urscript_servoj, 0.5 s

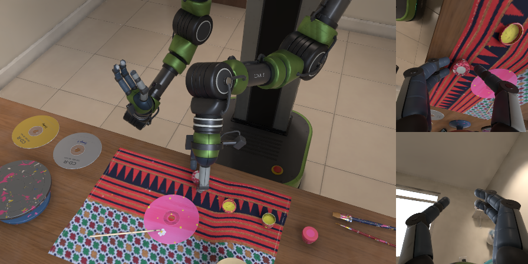R joints 22 4 53 145 -109 -105, 438 -320 93, 10 -18 98, -42 -90 -12, 46, tips 0 -32 146, 12 31 147, -12 31 147. L joints -27 31 81 -27 -83 -130, 650 -27 27, 3 -10 -99, 91 42 -1, 45, tips 0 31 145, 12 -31 147, -12 -31 147. Torso joints 465. Camera 1110 140 702, -64 -24 -73, -36 93 1
servoj([0.3820, 0.0695, 0.9219, 2.5355, -1.9051, -1.8305]) # right
rq_move(162) # right
set_thumb([0.000, -0.032, 0.146]) # right
set_index([0.012, 0.031, 0.147]) # right
set_middle([-0.012, 0.031, 0.147]) # right
servoj([-0.4745, 0.5450, 1.4166, -0.4727, -1.4412, -2.2608]) # left
rq_move(164) # left
set_thumb([0.000, 0.031, 0.145]) # left
set_index([0.012, -0.031, 0.147]) # left
set_middle([-0.012, -0.031, 0.147]) # left
set_torso([0.465])

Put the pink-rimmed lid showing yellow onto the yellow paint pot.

set_middle([-0.012, 0.032, 0.147]) # right
servoj([-0.4752, 0.5530, 1.4371, -0.4716, -1.4667, -2.2733]) # left
rq_move(163) # left
set_index([0.012, -0.031, 0.146]) # left
